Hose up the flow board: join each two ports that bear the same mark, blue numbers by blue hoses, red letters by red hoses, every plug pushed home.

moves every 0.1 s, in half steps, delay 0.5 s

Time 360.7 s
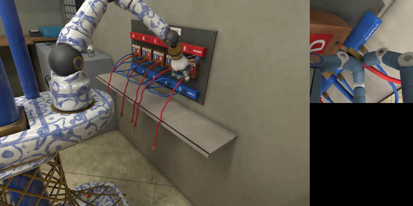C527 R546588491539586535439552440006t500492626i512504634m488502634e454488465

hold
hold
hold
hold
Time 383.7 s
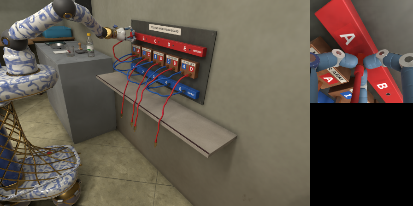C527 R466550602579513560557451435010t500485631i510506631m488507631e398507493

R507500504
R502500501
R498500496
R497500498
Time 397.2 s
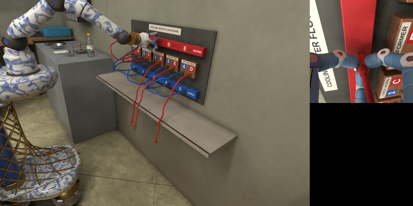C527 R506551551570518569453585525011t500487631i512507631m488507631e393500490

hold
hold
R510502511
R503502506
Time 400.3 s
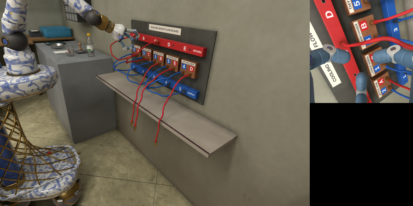C527 R472550527576552538435559547037t500474633i523513633m477513633e356470492

R477578489501520514500
R485582494501518510500
R490590497502516508500
R495598497500516507500e561538562
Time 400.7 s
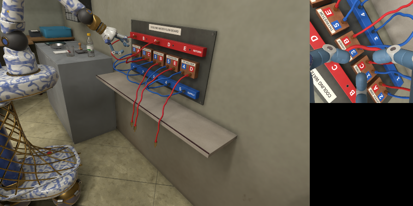C527 R461560519572565523437548561037t500474633i523513633m477513633e352468495

R498602499501516505500
R497604501501516505500
R496606500501516505500
R496604500501516505500
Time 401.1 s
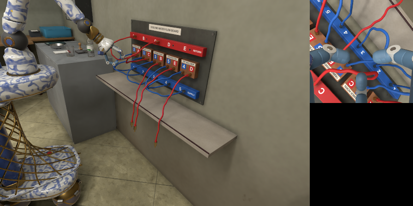C527 R456575516568572515442541570037t500474633i523513633m477513633e357471504

R496604500501514505500
R496604500501514505500
R496604500501516505500
R495604501501516505500
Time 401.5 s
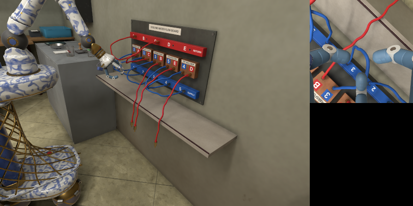C527 R455601516565576507449537578037t500474633i523513633m477513633e375485521

R496604500504516505500e542588523
R496602500504514505500e538586515
R496598500501514505500e529584514
R497584501501512505500e519576516
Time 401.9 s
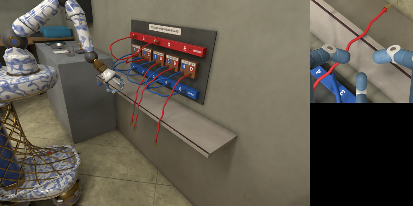C527 R454621515563578501456534583037t500474633i523513633m477513633e385498529

R497560501502508504500e512556512
R497536501501504503500e507532504
R498516499
hold
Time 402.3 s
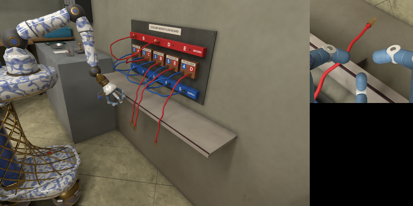C527 R453647515559581495466530589037t500474633i523513633m477513633e395522536

hold
R509508501
R519520499499502502500
R530536497497502505500
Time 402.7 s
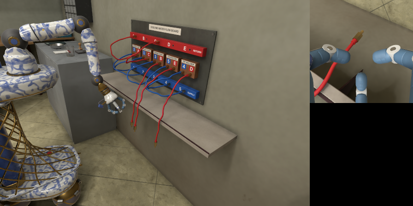C527 R452659515556582492470529591037t500474633i523513633m477513633e397530537

R540546496494502506500
R545552494493502508500
R545552494493502508500
R542546495497502505500
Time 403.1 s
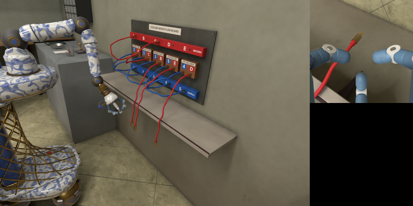C527 R453661515556583492470529591037t500474633i523513633m477513633e397533537

R538536495498502503500
R531522495
R524512495
R513506498
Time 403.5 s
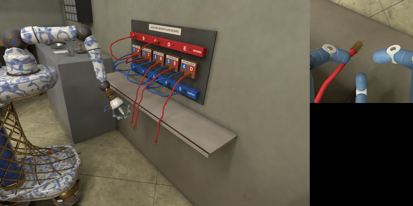C527 R462672513551585488470531590037t500474633i523513633m477513633e400545536

R503502499
hold
hold
Rt500503500i498499500m502498500
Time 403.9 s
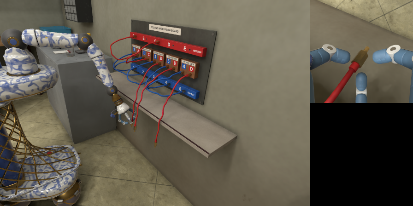C527 R470679512549586486471532590037t500474633i523513633m477513633e401554532

R501498498501502498500t500505500i496497500m504497500
Ri496497500
R500500500t500504500i496497500m505498500
Rt500503500i495498500m505498500
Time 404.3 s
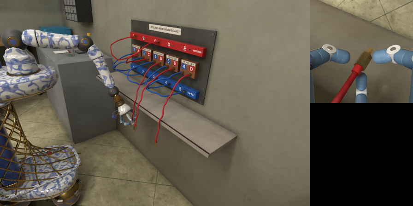C527 R471679512549586486471532590036t500474633i523513633m477513633e401554532

Rt500503500i495498500m505498500
Rt500503500i495498500m504497500
Rt500504500i496497500m504497500
Rt500504500i496497500m504497500
Rt500502499i497498498m503498498
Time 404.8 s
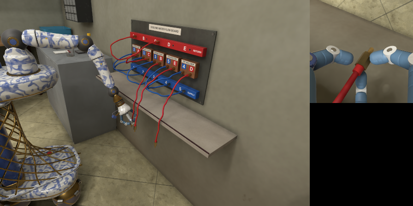C527 R471679512550586486472531591025t500479633i518510633m482510633e401554532

Rt500507495i490494492m510494492
R491492499502500501500t500512490i484491486m516490485
R479480499505502503500t500513490i483491486m517489485
R464464498510506503500
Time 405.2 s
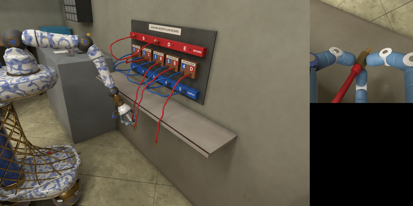C527 R471679512550586486472531591016t500483633i514508633m486508633e401554532

R446446496514510504500i486492488
R436430499519514504500
R433420507523516504500
R440414516526516506500
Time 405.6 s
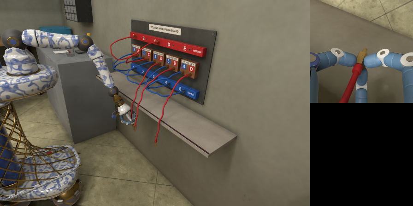C527 R470679512549586486472531591012t500484632i511506631m489507631e401553532

R451408524530518508500
R459404530532520509500
R466404534532520509500
R469406537532520509500
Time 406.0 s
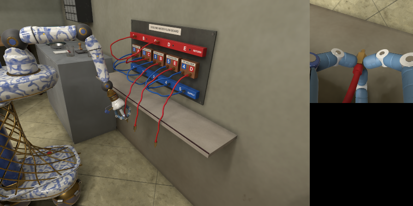C527 R458665512546588493479519596011t500485631i510506631m489507631e402530525

R469406537532520509500
R469404537533520508500
R469404537533520508500
R472408537533520508500
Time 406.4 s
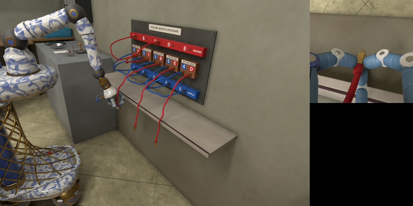C527 R447645518542591506493497600011t500485631i510506631m489507631e397507511

R477414535534520509500
R487420534534518509500m515489487
R498426531533518508500
R508434530533520508500
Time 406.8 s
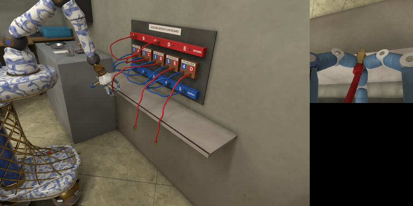C527 R440624527539590521509474596011t500485631i510506631m489507631e386491497

R515442530533520508500
R520446528533520508500
R526450527534520506500
R529454526534520506500
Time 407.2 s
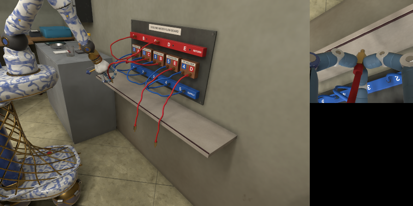C527 R436605535538585536525453585011t500485631i510506631m489507631e376483482

R531456525534520506500
R532458524533520508500
R532458524533520508500i486492489m514488487
R531458525532520505500
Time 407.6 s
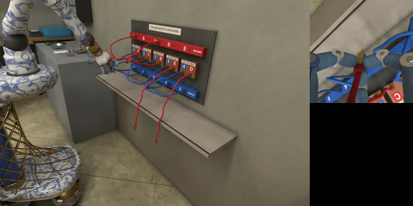C527 R438594541540579547538439569011t500485631i510506631m489507631e373484474

R531458525532520505500
R531458525531520507500
R531458525531520507500
R533458526532520505500e519542472
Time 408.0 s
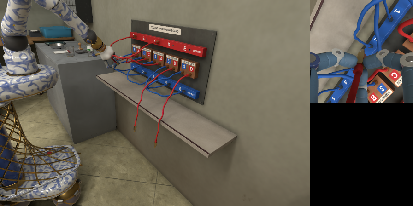C527 R445583547544568559551427546011t500485631i510506631m489507631e374489464

R533460526532520505500e522548474
R534462525531522507500e525548482
R535464527531522507500e527550486
R537466528532520505500e531554490
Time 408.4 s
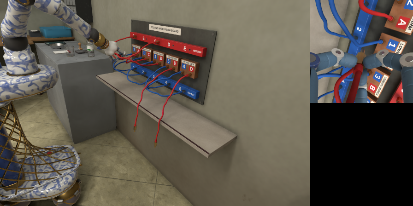C527 R453572553551554567562423516011t500485631i510506631m489507631e377497457

R541468529532520505500e534558497
R542468527531520507500e536562502
R544470528531520507500e537564508
R544474528530520504500
